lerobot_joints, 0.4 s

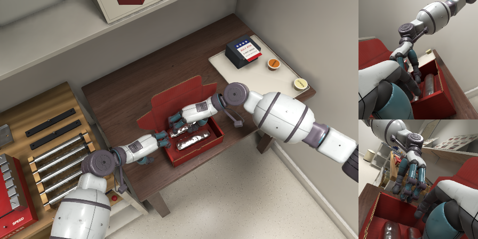R joints 31 35 -32 89 93 -52 -62, 650 -113 836, 14 40 -91, 33 85 42, 42, tips 22 28 153, 30 90 155, 6 91 154. L joints 42 34 -49 89 94 -52 -61, 619 16 837, 4 -36 -93, -14 92 -36, 62, tips 21 -17 153, 30 -99 155, 6 -100 154. Torso joints 557. Base. Camera 263 86 1754, 42 -20 -89, -51 -86 -5
{"right_j1.pos": 31.2, "right_j2.pos": 35.3, "right_j3.pos": -31.9, "right_j4.pos": 89.1, "right_j5.pos": 92.5, "right_j6.pos": -51.7, "right_j7.pos": -62.2, "right_grip.pos": 36, "right_thumb_x.pos": 21.6, "right_thumb_y.pos": 27.6, "right_thumb_z.pos": 153.1, "right_index_x.pos": 29.8, "right_index_y.pos": 89.7, "right_index_z.pos": 154.9, "right_middle_x.pos": 6.1, "right_middle_y.pos": 91.0, "right_middle_z.pos": 154.2, "left_j1.pos": 41.7, "left_j2.pos": 34.0, "left_j3.pos": -48.7, "left_j4.pos": 89.3, "left_j5.pos": 93.9, "left_j6.pos": -52.0, "left_j7.pos": -61.0, "left_grip.pos": 52, "left_thumb_x.pos": 21.4, "left_thumb_y.pos": -16.9, "left_thumb_z.pos": 153.3, "left_index_x.pos": 29.6, "left_index_y.pos": -99.2, "left_index_z.pos": 154.9, "left_middle_x.pos": 5.9, "left_middle_y.pos": -99.5, "left_middle_z.pos": 154.4, "t1.pos": 557.2, "forward.pos": 0.0, "left.pos": 0.0, "turn_left.pos": 0.0}

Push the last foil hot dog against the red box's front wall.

{"right_j1.pos": 33.3, "right_j2.pos": 31.2, "right_j3.pos": -31.6, "right_j4.pos": 79.8, "right_j5.pos": 99.6, "right_j6.pos": -59.6, "right_j7.pos": -77.3, "right_grip.pos": 37, "right_thumb_x.pos": 21.6, "right_thumb_y.pos": 25.8, "right_thumb_z.pos": 153.1, "right_index_x.pos": 29.8, "right_index_y.pos": 90.6, "right_index_z.pos": 154.7, "right_middle_x.pos": 5.6, "right_middle_y.pos": 89.5, "right_middle_z.pos": 154.2, "left_j1.pos": 41.6, "left_j2.pos": 34.0, "left_j3.pos": -48.7, "left_j4.pos": 89.4, "left_j5.pos": 94.0, "left_j6.pos": -52.0, "left_j7.pos": -61.0, "left_grip.pos": 53, "left_thumb_x.pos": 21.5, "left_thumb_y.pos": -16.5, "left_thumb_z.pos": 153.3, "left_index_x.pos": 29.6, "left_index_y.pos": -99.4, "left_index_z.pos": 154.9, "left_middle_x.pos": 5.9, "left_middle_y.pos": -99.7, "left_middle_z.pos": 154.4, "t1.pos": 557.2, "forward.pos": -0.1, "left.pos": 0.1, "turn_left.pos": 0.0}
